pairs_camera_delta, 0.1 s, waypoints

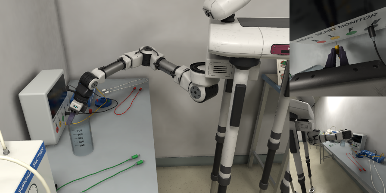R -354 118 1168, -48 84 25, -1 -29 96, 11. Base. Camera 688, -2 -89 -45

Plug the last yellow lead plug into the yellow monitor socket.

position x=-6 y=+0 z=+1 rotation rx=+0.4 ry=-0.9 rz=+0.4 grip=-11 | base forward=+0 left=+0 turn_left=+0.0
